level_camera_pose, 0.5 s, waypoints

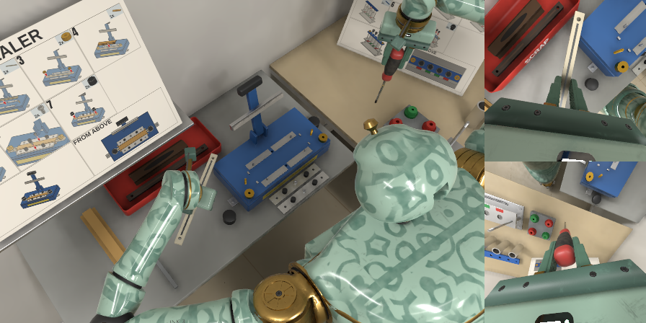R 366 810 731, 1 100 0, -95 1 30, 29. L -105 994 460, 6 93 37, 95 5 -29, 17. Base. Camera 1096, 1 87 49, 100 -1 0
R592703433501600500405501530029 L474748365506593537595505471017 B500500500

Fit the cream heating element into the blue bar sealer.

R592703433500600500405500530000 L516746390528591529571501429000
